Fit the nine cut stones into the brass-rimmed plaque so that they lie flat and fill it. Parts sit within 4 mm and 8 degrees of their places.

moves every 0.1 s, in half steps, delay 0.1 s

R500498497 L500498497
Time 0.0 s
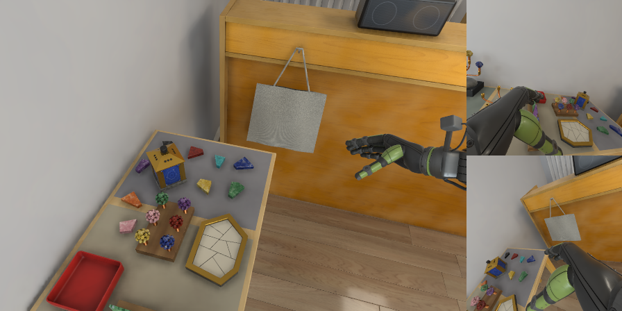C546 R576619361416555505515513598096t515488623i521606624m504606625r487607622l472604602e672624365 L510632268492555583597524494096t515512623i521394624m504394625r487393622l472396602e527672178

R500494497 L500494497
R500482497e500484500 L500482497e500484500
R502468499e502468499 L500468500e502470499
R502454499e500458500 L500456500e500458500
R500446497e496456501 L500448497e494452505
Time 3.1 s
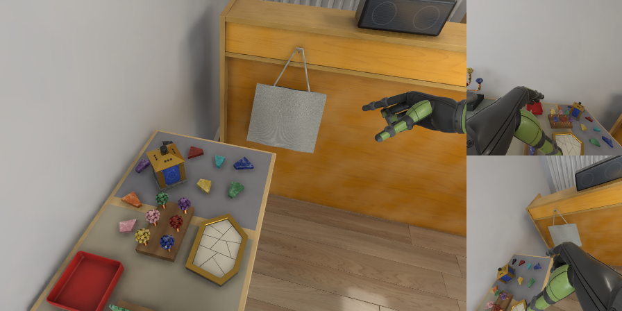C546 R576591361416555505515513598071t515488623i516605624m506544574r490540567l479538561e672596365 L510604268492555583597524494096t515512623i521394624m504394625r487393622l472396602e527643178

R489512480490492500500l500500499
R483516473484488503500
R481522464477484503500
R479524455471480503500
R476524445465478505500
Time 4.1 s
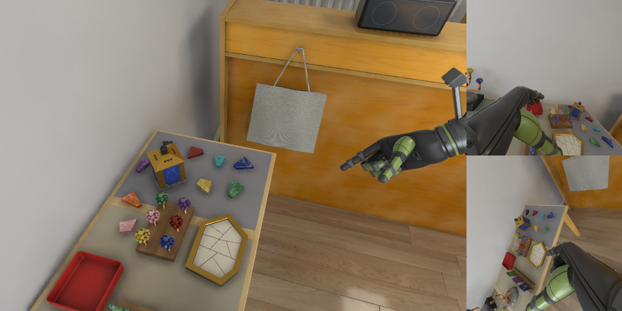C546 R565601333420532450482567572072t515488623i516605624m506544574r490540566l479539560e673599365 L510604268492555583597524494096t515512623i521394624m504394625r487393622l472396602e527643178

R488476425422486512500
R487460436416490514500
R487442449412494515500
R489422468406500517500e503516497 L502498499e500500500
R490406488401504518500e502522499
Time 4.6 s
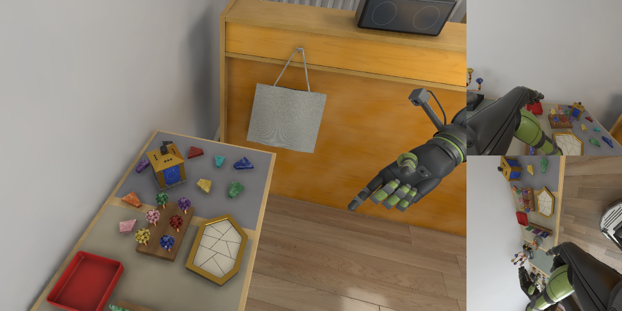C546 R562589316425475439467594502072t515488623i516606624m506544574r490540566l479539560e675602364 L510604268492555583597524494096t515512623i521394624m504394625r487393622l472396602e527643178

R492398512399508518500e499518498
R495396538396510517500e499518498
R499404562394512516500e500518497
R503420587393516514500
R506440606392518513500
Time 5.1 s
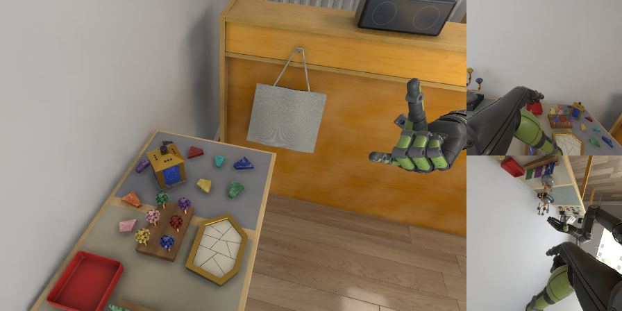C546 R560561329429430499451550428072t515488623i516606624m506544574r490540566l479539560e675606364 L510604268492555583597524494096t515512623i521394624m504394625r487393622l472396602e527643178

R511466619392520510500
R516490626394522509500
R522518626395522507500e505524493
R528544621397524503500e507528492
R532566610400526501500
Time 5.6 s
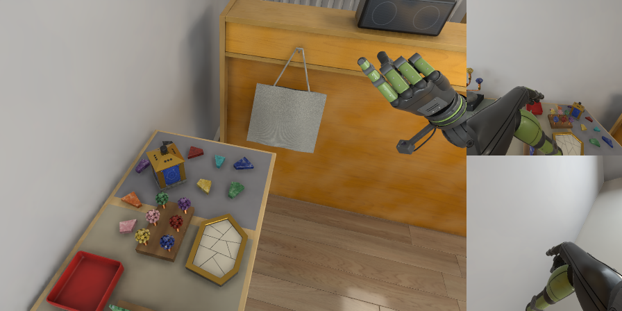C546 R564560366440465572435467431072t515488623i516605624m506544574r490540566l479539559e677612362 L510604268492555583597524494096t515512623i521394624m504394625r487393622l472396602e527643178

R538582595405528500500
R543596579411530498500 L500498497
R549602561417530495500e512516490
R552604543420528493500e515512490
R556602524426528491500e515508490
